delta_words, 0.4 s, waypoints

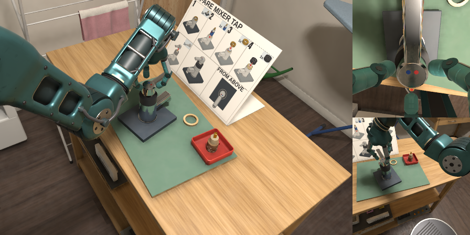R -25 596 688, 0 100 0, 26 1 -97, 46, tips 0 -30 153, 28 16 153, -27 16 153. Base. Camera 778, 7 73 68, 100 -9 0

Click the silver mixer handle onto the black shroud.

R left 23 up 67 near 54 tipaway 0 open 46t500474500i522513500m478513500 B500500500
